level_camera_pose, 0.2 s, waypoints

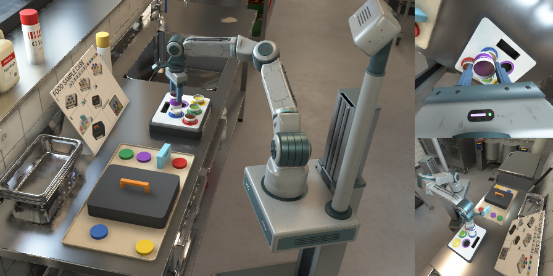R -85 1064 1767, -1 100 0, -48 -1 88, 49. Base. Camera 1217, 2 58 81, 100 -4 0
R479766692499600500452499588049 B500500500

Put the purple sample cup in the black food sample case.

R481767706499600500456499590043
